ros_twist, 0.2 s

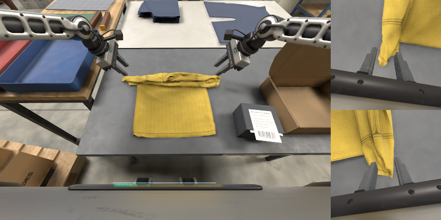R 563 -230 83, 21 40 -89, 97 0 22, 36. L 562 175 83, 20 -40 -89, -97 0 -22, 36. Base. Head 0 58. Camera 109 0 470, 53 0 -85, 0 -100 0

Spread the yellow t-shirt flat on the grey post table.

right_twist: {linear: {x: -0.029, y: 0.144, z: 0.070}, angular: {x: 0.07, y: 0.10, z: 0.04}}
right_gripper: {position: 0.038}
left_twist: {linear: {x: -0.032, y: -0.146, z: 0.067}, angular: {x: -0.07, y: 0.11, z: 0.01}}
left_gripper: {position: 0.038}
cmd_vel: {linear: {x: 0.000, y: 0.000}, angular: {z: 0.00}}
head: {pan: 0.00, tilt: 0.00}
